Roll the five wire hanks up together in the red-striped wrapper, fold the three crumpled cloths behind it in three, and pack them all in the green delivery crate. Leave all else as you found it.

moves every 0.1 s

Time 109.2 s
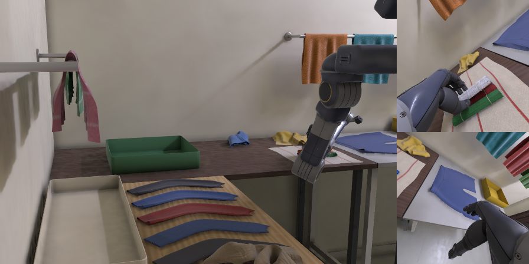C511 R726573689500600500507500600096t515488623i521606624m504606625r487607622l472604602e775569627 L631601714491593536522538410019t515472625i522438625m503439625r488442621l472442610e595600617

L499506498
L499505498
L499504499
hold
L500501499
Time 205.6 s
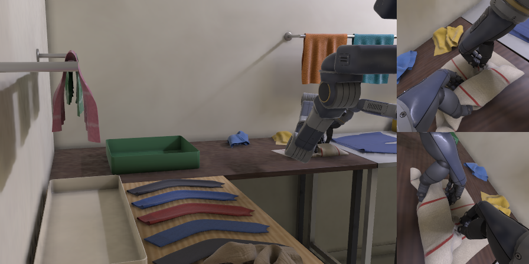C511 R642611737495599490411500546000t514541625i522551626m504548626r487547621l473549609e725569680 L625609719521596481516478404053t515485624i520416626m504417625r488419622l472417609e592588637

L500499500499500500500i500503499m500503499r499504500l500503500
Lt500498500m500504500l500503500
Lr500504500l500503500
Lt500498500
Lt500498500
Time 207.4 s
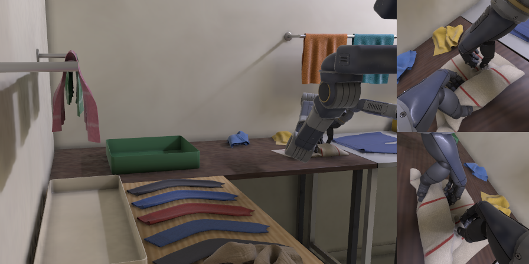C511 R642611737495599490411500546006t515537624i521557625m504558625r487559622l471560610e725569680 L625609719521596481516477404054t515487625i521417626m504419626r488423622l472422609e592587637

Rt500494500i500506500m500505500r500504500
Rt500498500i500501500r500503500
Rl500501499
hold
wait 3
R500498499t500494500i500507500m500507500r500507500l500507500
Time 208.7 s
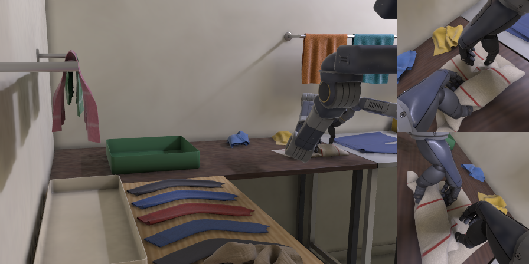C511 R643608738492599490412498548030t515525624i521569625m504570625r487570622l472572609e726569680 L625609719521596481516477404054t515487625i521417626m504419626r488423622l472422609e592587637

R503491502500503502500
R503490501500504503500
R503488499500505503500
R504487498500505503500
R505486497499506504500e509499498
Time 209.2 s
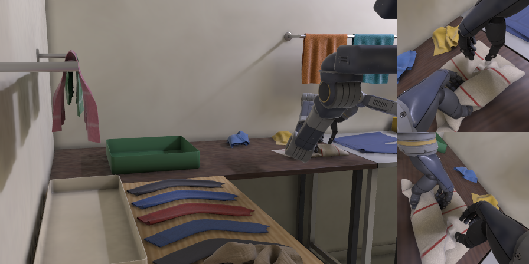C511 R644603739486598490417493555030t515525624i521569625m504570625r487570622l472572609e729569679 L625609719521596481516477404054t515487625i521417626m504419626r488423622l472422609e592587637

R504486496499506504500
R503487496499505503500
R503489497499505503500
R502491498500504502500
R501494498500502501500
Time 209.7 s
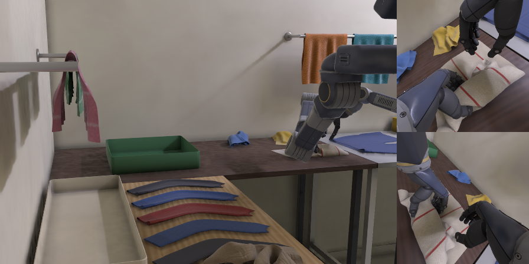C511 R646597737480597490423490563030t515525624i521569625m504570625r487570622l472572609e733570677 L625609719521596481516477404054t515487625i521417626m504419626r488423622l472422609e592587637

hold
hold
hold
R500499498500501501500t500491500i500509500m500508500r500509500l501509500
R500499497501502501500t500482500i500517500m500517500r500517500l501517500
R500499496501503502500t500476500i500523501m500520501r501518501l500521498
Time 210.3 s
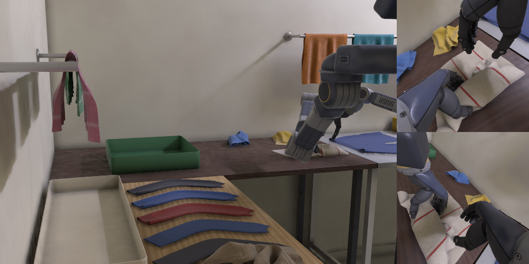C511 R646596737478597492424488564055t515512625i521582625m504582625r487582622l473586609e734570676 L625609719521596481516477404054t515487625i521417626m504419626r488423622l472422609e592587637

R500499494501504503500t500475500i500521501m500523500r500520500l500519495
R500499492501506503500m500517500r500515499
R500498491502507503500i500508499r500511499l500506497
R500498491502508504500
R500498492501508505500
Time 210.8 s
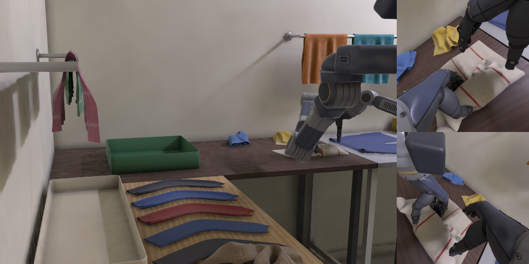C511 R646596733470595497434482573095t515492624i521602625m503602626r488602622l472600604e737576671 L625609719521596481516477404054t515487625i521417626m504419626r488423622l472422609e592587637

R500498491501507504500r500501500
R500498491501507504500e505508490
R500498491502507504500
R500498491502507504500
R500499491501507504500
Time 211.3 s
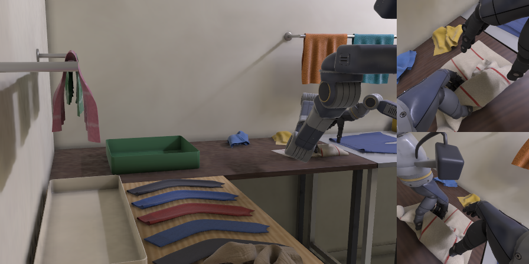C511 R646595730463593504445475580095t515492624i521602625m503602626r488602622l472601604e739582665 L625609719521596481516477404054t515487625i521417626m504419626r488423622l472422609e592587637

R500499491501507504500
R499498491502507504500
R499498491502507504500
R499499492501507503500
R498500493501506502500
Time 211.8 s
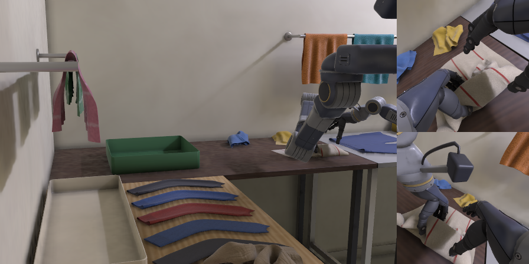C511 R645594725457590512460470586095t515492624i521602625m503602626r488602622l472601604e737589657 L625609719521596481516477404054t515487625i521417626m504419626r488423622l472422609e593587637

R497501493501505502500
R497503493501504502500
R497503494501504501500
R497502495500504501500
R496502495500504501500
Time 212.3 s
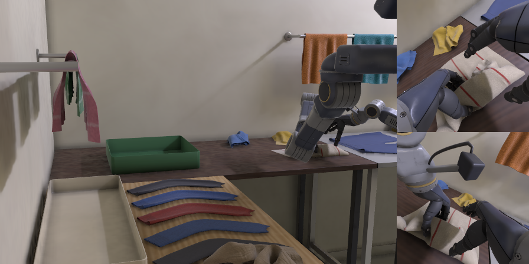C511 R643596723456588516468468589095t515492624i521602625m503602626r488602622l472601604e734594652 L625609719521596481516477404054t515487625i521417626m504419626r488423622l472422609e593587637

R496502494501504501500
R496503494501504501500e496505494
R497503494501504501500
R497503495500503501500
R497502495500503501500
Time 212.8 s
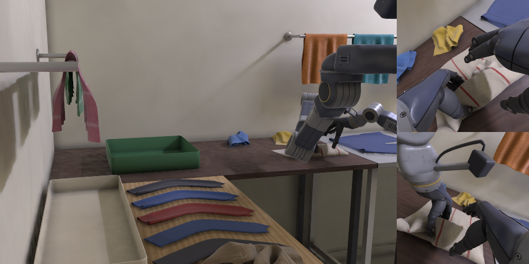C511 R642597721456587520474466590095t515492624i521602625m503602626r488602622l472601604e731597648 L625609719521596481516477404054t515487625i521417626m504419626r488423622l472422609e593587637

hold
R499500498
hold
hold
R500501498t500505500i500495500m501496499r500495500l500497501
R499503499501501500500
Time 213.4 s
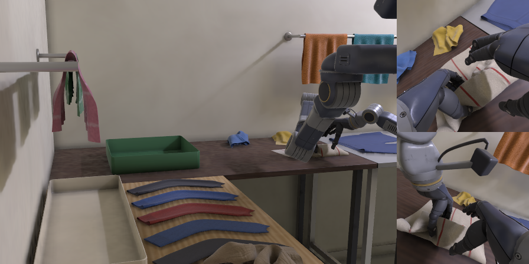C511 R641598720456587521476466591089t515495624i521598626m504600625r488599622l473597606e730598647 L625609719521596481516477404054t515487625i521417626m504419626r488423622l472422609e593587637

R499505499t500503500i500498500m500501500
R499507499t500505501i500498501m500498501
R500508500501500500500t500501500i500499500
R500509500m500497500
R500511499501500500500
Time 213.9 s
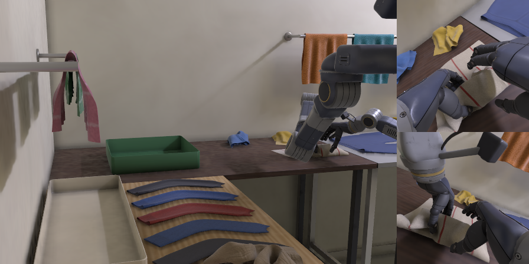C511 R641602720456587522476465590084t515498625i521596626m504597626r488597622l473594607e729599644 L625609719521596481516477404054t515487625i521417626m504419626r488423622l472422609e593587637

R499510499t500499500
R499509499501500501500
R500508500
R500506500501500500500
R500503500
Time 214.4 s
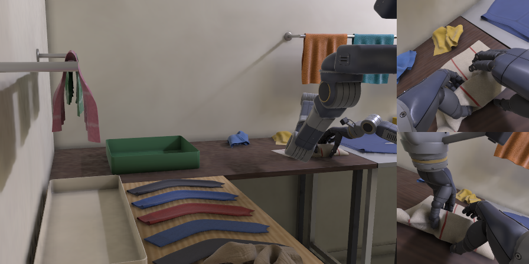C511 R640607721455586524477463590085t515497625i521596625m504597625r488597622l473594607e728601640 L625609719521596481516477404054t515487625i521417626m504419626r488423622l472422609e593587637

hold
hold
hold
R500500499t500508500i500492500m500492500r500492500l499491502
Rt500511500i500488500m500488500r500488500l499487502
Rt500511500i500488500m500488500r500488500l499488501
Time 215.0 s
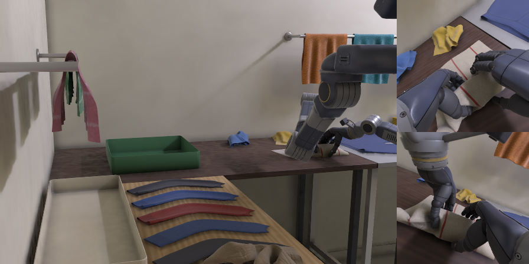C511 R640608721455586524477463590070t515504625i521589625m504590625r488590622l473585610e728601639 L625609719521596481516477404054t515487625i521417626m504419626r488423622l472422609e593587637

Rt500510500i500488500m500488500r500488500l500493499
Rt500510500i500488500m500488500r500488500l500498499
Rt500510500i500493500m500489500r500490500l500496500
Rt500498500i500495500m500494500r500495500l500496500
Rt500503499i500498499m500499499r500499500l500495500
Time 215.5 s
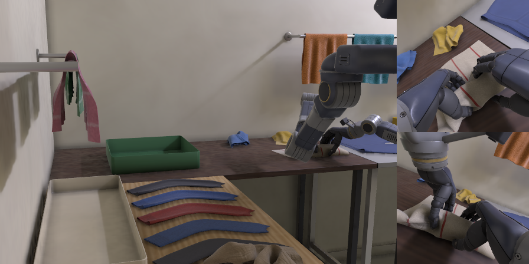C511 R641607721455586524477463590052t515508625i521575626m504575626r488576622l472575609e728601639 L625609719521596481516477404055t515488625i521417626m504419626r488423622l472422609e592587637

Rt500508499i500496499m500498498r500499500l500496500
Rt500509499m500498499r500499500
Rt500509500i500496500l500498500
R500501499t500509500i500496500m500497500l500498500
R500502500i500495500m500497500l500498500
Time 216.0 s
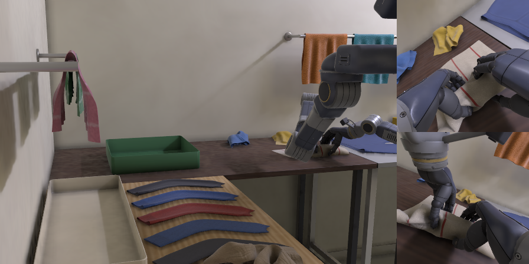C511 R641607720455586524476463590047t515511624i521573625m504574625r488576622l472571609e728601639 L625609719521596481516477404056t515488625i521416626m504419626r488423622l472422609e592587637

Rl500498500
Rt500509500m500497500
R500503500i500495499l500498500
Rt500509499i500496499m500497499
R499503500t500509499i500496499r500498499l500498500 L500501499500500500500
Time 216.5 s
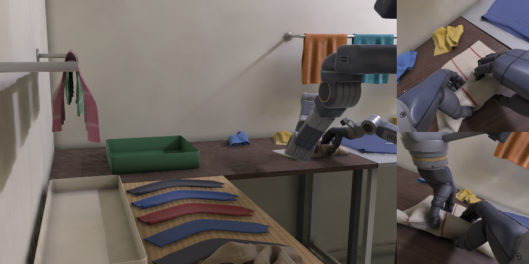C511 R641608720455586524476462590041t515514624i521569625m504570625r488578622l472568609e729601639 L625609719521596481516478404056t515488625i521416626m504418626r488423622l472422609e592587637

R499504501i500497500m500498500r500498499
Ri500497500r500499499
Rt501509500l501499500
R500503500i500496500m500499500r499499500
Ri500495499r499499500l500499500
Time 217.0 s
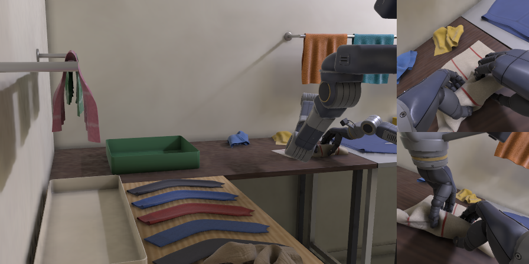C511 R641608721455586524476462590040t515514624i521570626m504568625r488580621l473566609e728601639 L624609719521596481516478404056t515488625i521415626m504418626r488423622l472422609e592587637

Rt501510499m500498500r499499500l500498500
Ri500494499r500499500
hold
hold
Rt501507499i500498499m500502500r500501500l500503501
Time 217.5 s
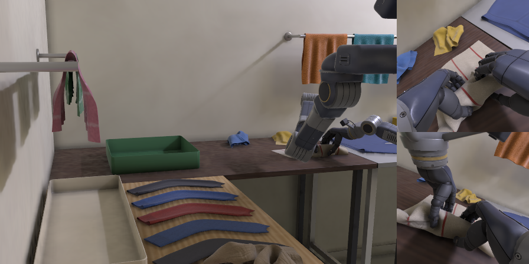C511 R641608721455586524476462590038t515515624i521569626m504567625r488581621l473565609e728601639 L624609719520596482517478404057t515488625i521415626m504418626r488423622l472422609e592587637

Rt500497501i500509501m500513501r499506501l499513501
Rt500488500i500521500m500518501r499510500l498523500
R499501500t500485500i500522500m500522500r499510500l500525497
Rm500516500r500508500
R500500499t500492499m500515499
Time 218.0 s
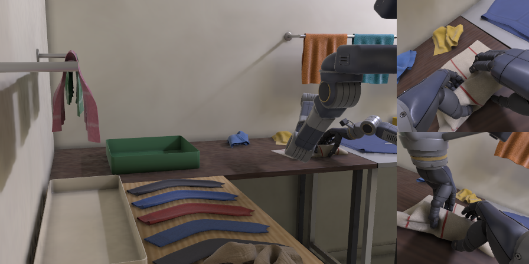C511 R640608721455586524477462590071t515505625i521592626m504590626r487593622l472593608e728601639 L625609719521596481516477404054t515487625i521416626m504420625r488423622l472422609e592587637

Rt500492499m500505499r500501500 L500499499
Rt500492499m500501500
Rt499492499m500497500
hold
R500500499
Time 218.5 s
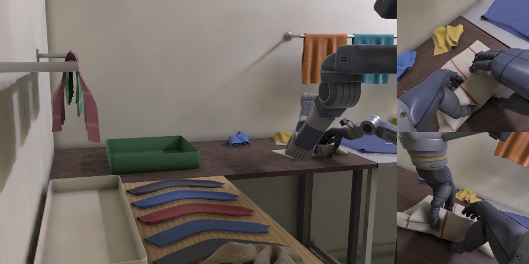C511 R640608721455586524477463590077t516501624i521593626m504593625r487594622l472593608e728601639 L625609719521596481516477404054t515487625i521416626m504420625r488423622l472422609e592587637

Rt498494499
R500500499
R500499499
hold
Rt498497500
R500499500
R500498499t498499500
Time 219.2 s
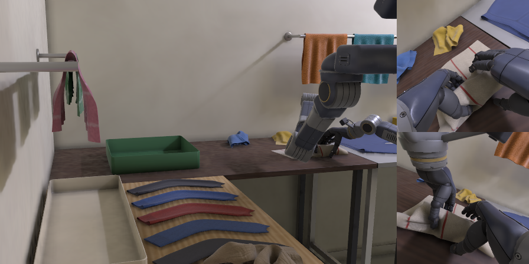C511 R640608721455586524477463590081t515497624i521593626m504593625r487594622l472593608e728601640 L625609719521596481516478404053t515487625i521416626m504420625r488423622l472422609e592587637

Rt499500500
Rt500502500
Rt501503500
Rt501503500
hold
R500498500
R501496500
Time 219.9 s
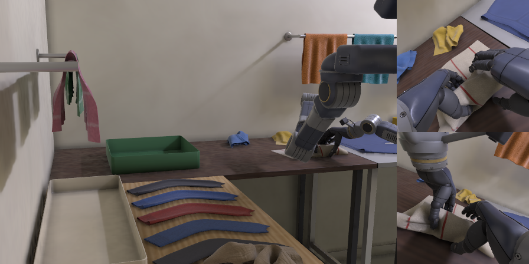C511 R640607721455586524477463590078t515500624i521593626m504593625r487594622l472593608e728601640 L625609719521596481516478404053t515487625i521416626m504420625r488423622l472422609e592587637

R501494500499500499500e505495511
R501491500499499498500
R501487501498499498500
R501485501498499498500
R501485502498499498500
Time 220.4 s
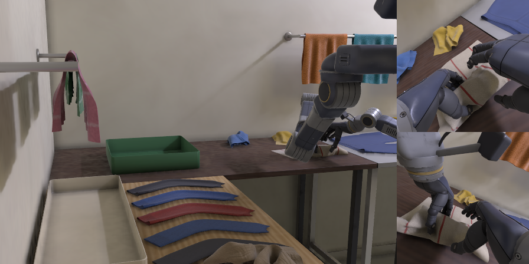C511 R641602722457588521474466590078t515500624i521593626m504593625r487594622l472593608e730598647 L625609719521596481516478404053t515487625i521416626m504420625r488423622l472422609e592587637

R502485504497499497500
R504487508497498495500
R506490513497497493500
R507492517496497491500
R507494520496496489500
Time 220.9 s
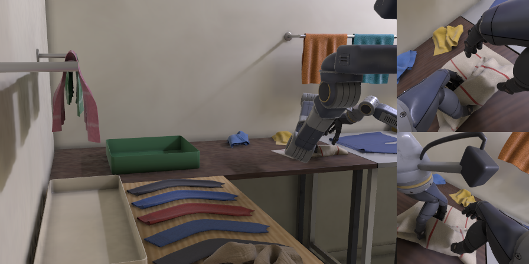C511 R644596727466593514468475591078t515500624i521593626m504593625r487594622l472593608e732588661 L625609719521596481516478404053t515486625i521416626m504420625r488423622l472422609e592587637

R508495523496496488500
R508495523496496488500
R508496521496496489500e497472525
R507496519497497491500e497475520
R505497514498498493500
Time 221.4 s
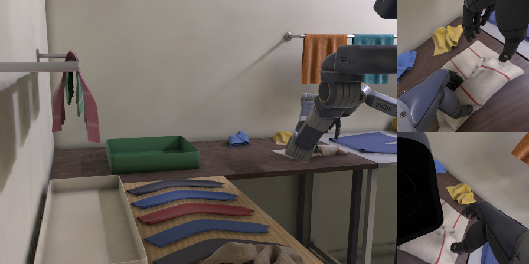C511 R649594739486599505457490590078t515500624i521593626m504593625r487594622l472593608e731574675 L625609719521596481516478404053t515486625i521416626m504420625r488423622l472422609e592587637

R503497509499498495500
R502498504
R501499501500500499500
hold
hold
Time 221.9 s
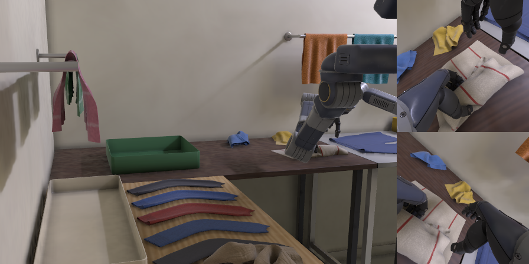C511 R650594742491600503455493589078t515500624i521593626m504593625r487594622l472593608e729571678 L625609719521596481516478404053t515486625i521416626m504420625r488423622l472422609e592587637

R500500502t500506500i500497499m500495500r500495500l500495502 L500499499
R499500506500500499500t500513500i500490499m500488500r500488500l500488502 L500498499501500500500t500503500i500498500m500496500r500495500l500495500
R499500508500500498500t500513500i500489500m500488500r500488500 Lt500510500i500493500m500490500r500487500l500487499
R499501508499500498500t500503500i500498500m500499500r500494500l500497499 L500498499501500500500t500514500i500490500m500486500r500483500l500485498
R499501508t501507500i500496500m500499500r500497500l500500499 L500498499502500500500l501491498
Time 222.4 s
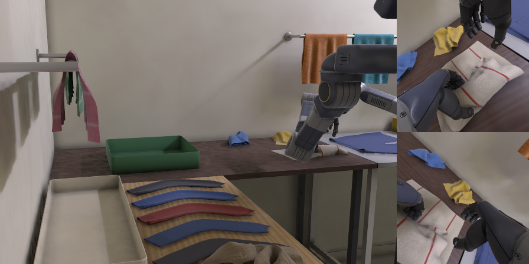C511 R649594745493600503455494589056t515512624i521583625m504582625r487582622l472582610e727569679 L625608719521596482516478404065t515493625i521412626m504413626r488414622l472412609e592588637

R499500508500500499500t501500500i500499500r500498500 L500498499
R498501507500500498500t500506500i500495500m500496500l500499500 L500498499501500500500l500498499
R498501507t499500500
Rt500504500m500499500 L499499499501500500500
R500499500t500499500m500499500
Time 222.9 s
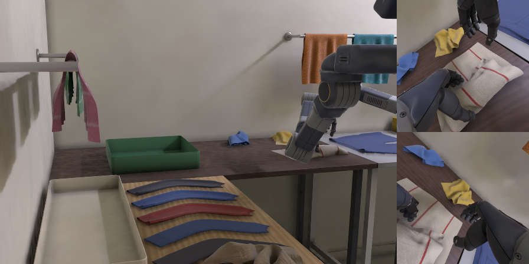C511 R649595750495600502455496589049t515516624i521579625m504580625r487580622l472582609e725567681 L625608720521597484516481403080t515501625i521406626m504406625r488406622l472405607e592588636

L500499499
Rt500498500
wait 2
Rt500508500i500492500m500492500r500491500l500491500 L500498499
R499500500500500499500t500511500i500488500m500488500r500488500l500488500 L499495499
R499501501t500501500i500499500m500499500r500495500l500495500 L499492499501500501500
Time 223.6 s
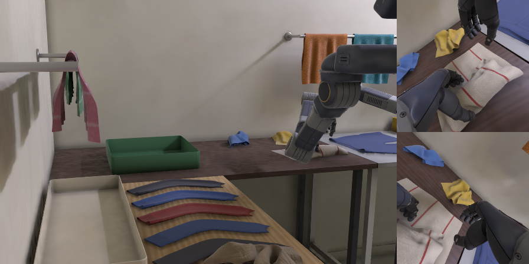C511 R649595750495600502455496589036t515521624i521572625m504573625r487572622l472574609e725567681 L625607720520597484516481403080t515501625i521406626m504406625r488406622l472405607e592588636

R499501501t500505500i500498500m500500499r500496500l500496500 L499490499
R499501501t500502500i500497500m500496500 L499487499502501500500
R498502501t500504500m500496500r500497500 L498485499502501500500
R498502501500500499500t500503500i500497500m500496500 L497484499502500500500
R498503502t500504499i500498500m499500500 L496485500502501500500
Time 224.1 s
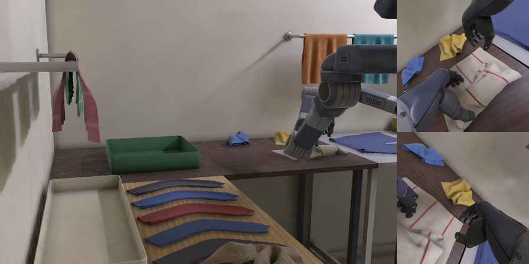C511 R648597751496600502455497589029t515525624i521568625m504569625r487568622l472570609e723566682 L624601720519597487516484403080t515501625i521406626m504406625r488406622l472405607e592586638

R497504503t501509498i500495499m500499500 L494487502502501501500e493494505
R496504503501500499500t500502500i500499500 L491489504503502502500
R497504503t500505499i500497499m500498499 L487492507503503503500
R497503503500500499500t499495501i500502500m500499500 L484495509503503504500
R497504503 L482496511504503504500
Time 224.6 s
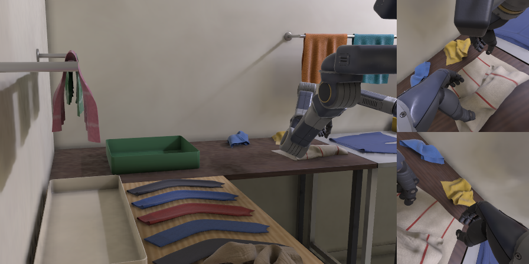C511 R646599753498600502455498589020t515531623i521565625m504568624r487568622l472570609e721566682 L618595723515599491512490401080t515501625i521406626m504406625r488406622l472405607e588584640

R497503502i500503501 L480497512504503505500
R498502502 L479498512504503505500
R498502502500500499500 L480498512504504505500
R498501501 L482498511504503504500
R499501500 L485499508503502503500
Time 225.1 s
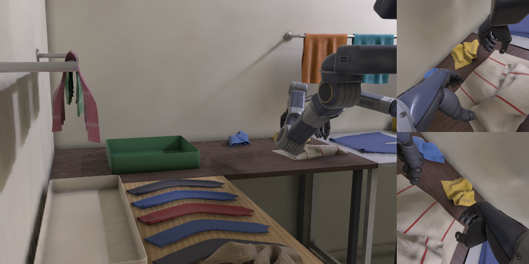C511 R645601755499600501455498589027t515526624i521568626m504568625r487568622l472570609e718565683 L606594730506600498507497400080t515501625i521406626m504406625r488406622l472405607e584581640

R500501500 L490499505502502502500
L494498503502501501500
L497499501501500501500
R500499499
hold
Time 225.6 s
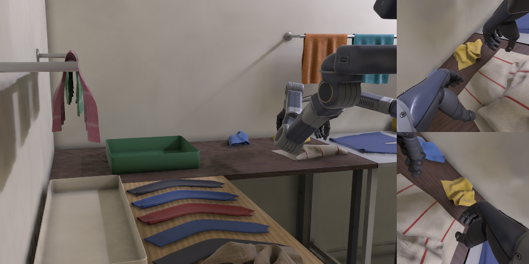C511 R645602755499600501455498589027t515526624i521568626m504568625r487568622l472570609e718566683 L603594732503600500505500400080t515501625i521406626m504406625r488406622l472405607e583581640

hold
R500499499
hold
L501498499
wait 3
R500500499 L500500499t500493500i500506500m500508500r500508500l500516503
L499501500t500489500i500510500m500512500r500512500l500520503
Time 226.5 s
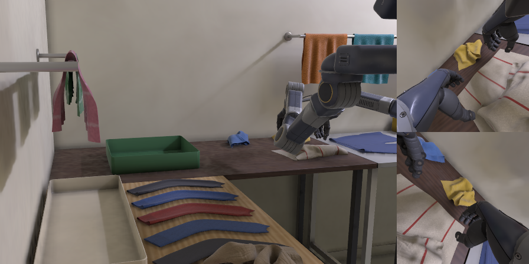C511 R645602755499600501455498589027t515526624i521568626m504568625r487568622l472570609e718566683 L603594732503600500505500400077t515499625i521408626m504408625r488408622l472409608e584581640

R499501499501499500500 L499503501t500489500i500509500m500512500r500512500l500516501
R499502500 L498504502501499500500t500490500i500509500m500512500r500512500l500510500
R499503500500499500500 L498505503t500490500i500510500m500512500r500512500l500505500
R499503500500498500500 L497506503500499501500t500490500i500511500m500512500r500511500l500504500
R499503500 L498507503500499501500t500490500i500507500m500506500r500505500
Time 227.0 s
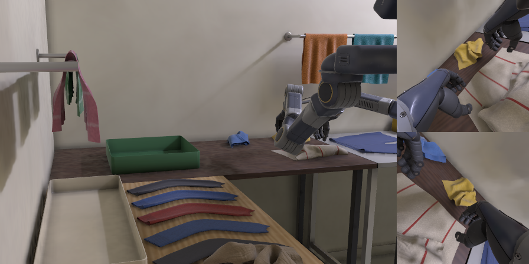C511 R644603755499600502453498588027t515526624i521568626m504568625r487568622l472570609e718566683 L602597734503600500506500400041t515482625i521425626m504428626r488428622l472428609e584581640

R499503499501499500500 L498506503501499501500t500496500i500507500m500503500r500503500
R499504499501498500500 L498507503501498501500t500496500
R499504500 L497507503t500496499i500505499m500502499
R499503500500498501500 L498506503501499500500t500497500i500501500m500501500
R498503499 L498506503501499500500t500499500
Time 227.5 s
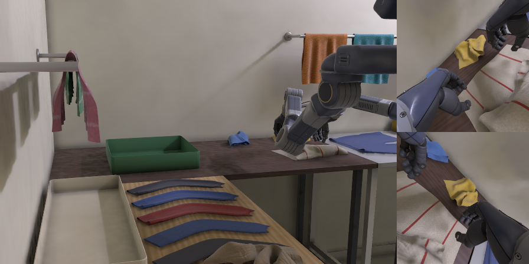C511 R644605756499600503451497587027t515526624i521568626m504568625r487568622l472570609e717567682 L601600736502600501509501400028t515475624i521433626m504432625r488431622l472429609e584582640

R499503499500498500500 L497506503501499501500i500499500
R499503500 L497506503501498501500
R499503500501499500500 L498506504
R499504499501499500500e500499500 L498507504500499501500
R500504499 L498506503500499501500
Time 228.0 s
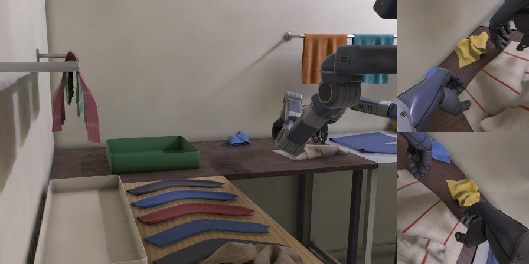C511 R643608756499600503448497585027t515526624i521568626m504568625r487568622l472570609e717567682 L599605739500600502511502401028t515475625i521432626m504432626r488431622l472429609e585582640

R500504500 L498506503501499500500
R500505499 L498506502501499500500
R500505499 L498505502
R500504499 L499505501500499501500
R500504499 L499505500
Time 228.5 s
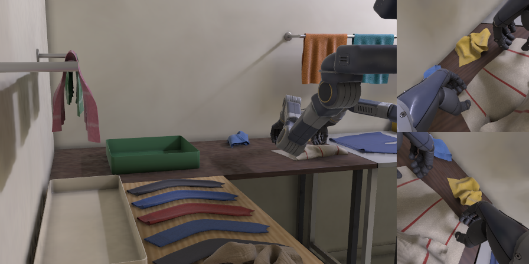C511 R643611756499600503448496585027t515526624i521568626m504568625r487568622l472570609e717568682 L598608741499600503513503401028t515475625i521432626m504432626r488431622l472429609e586582640

R500504499 L500505499
R500504499 L500505499
L500505499
R500501498 L500505499
Rt501500500 L500504499
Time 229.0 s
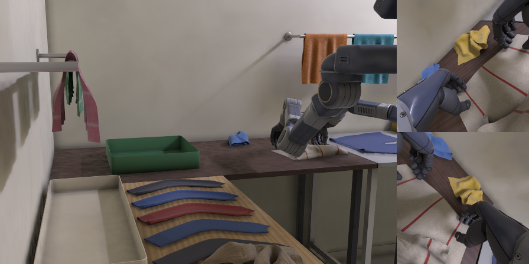C511 R643612756499600503448496585027t514526624i521568626m504568625r487568622l472570609e717569681 L598611741499600503513503401028t515475625i521432626m504432626r488431622l472429609e586583639

L500503499
L500503499
R500501499
Rt501500501 L500503499
hold
hold
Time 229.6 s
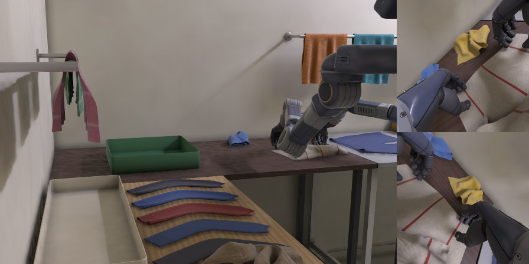C511 R643612756499600503448496585026t514527625i521568626m504568625r487568622l472570609e717569681 L598612741499600503513503401028t515475624i521432626m504432626r488431622l472429609e586583639

hold
Rt501505500i500495500m500496500r500495500l500496500 Lt500496500i500505500m500505500r500504500l500505500
Rt501506500i500494500r500494500l500495500 Lt500495500i500506500r500505500
Rt501506500i500494500m500496501r500494500l501495500 Li500506500m500506500r500505500l501505500
Rt500506500i500494500m500496501r500494500l501495500 Lt500494500i500506500m500506500r500505500l501505500
Rt500506500i500494500m500495500r500494500l500495500 Lt500494500i500506500m500506500r500505500l500505500
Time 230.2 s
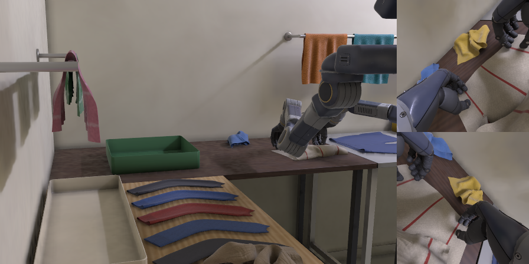C511 R643612756499600503448496585016t515531625i521561626m504563626r487562622l472565609e717569681 L598611741499600503513503401020t515473625i521438626m504438626r488436622l472435609e586583639

Rt500507499i500494499m500494499r500494500l500495500 Lt500493500i500506500m500506500r500505500l500505500
Rt500507499i500494499m500494499r500494500l500495500 Lt500492499i500506499m500506499r500505500l500505500
Rt500506500i500495500m500495500r500494500l500495500 Lt500492499i500507499m500506499r500505500l500505500
Rt500505500i500496500m500495500r500494499l500495500 Lt501491499m500505500r500506500l500505500
Rt500506500i500495500m500495500r500494499l500495500 L500503499501500500500i500504500m500505500r500506500l500505500
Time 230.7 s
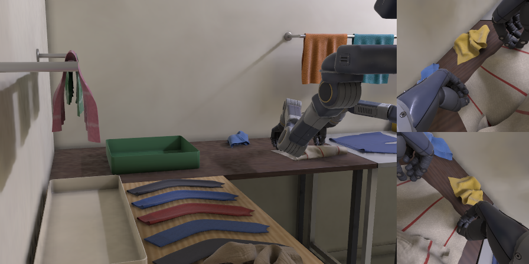C511 R643612756499600503448496585000t515539625i521552626m504554625r487551622l472556609e717569681 L598611741499600503513503401002t514466625i521449625m504448625r488445622l472444609e586583639

Rt500507499i500495499m500495500l500495500 Lt501493499i500504499m500505500r500506500l500505500
Rt500508499m500495500l500495500 Lt500493499i500504499m500504500r500506500l500505500
R501502500t501506498i499498499m500500499 Lt500493500
Rt501511496i499495498m500499498 Lt500493500
Rt501517494i499490496m500496498 Lt501491499
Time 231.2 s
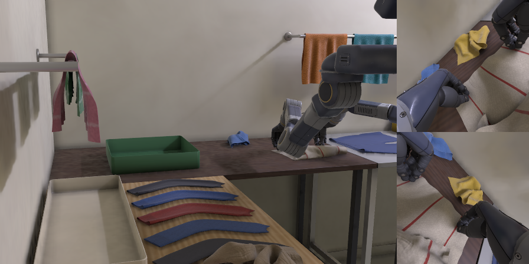C511 R643612756498600503448496585000t515541626i521551626m504550625r487547621l472550609e717569681 L598611741499600504513504401000t514462626i522451625m504453626r488453622l472450609e586583639

Rt502518494i499489496m500495499 L499504500t501492497i499501499m500502499
Lt501486495i499506498m500503498
Lt502481494i498508497m501504498
Lt502482494i499509497m501504498
hold
